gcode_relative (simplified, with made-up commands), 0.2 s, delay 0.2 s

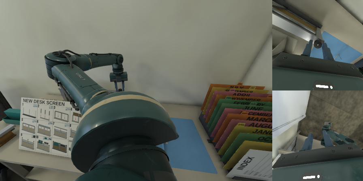R 276 -371 290, 0 0 -100, -96 -28 0, 34. L 43 696 240, 1 -1 -100, 100 -2 1, 34. Base. Head 80 31. Camera 46 89 586, 16 85 -51, 98 -18 0

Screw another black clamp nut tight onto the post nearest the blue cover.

T2 G91 G1 X-0.3 Y-0.3 Z0.5 A0.1 B0.2 C22.8 S33.7
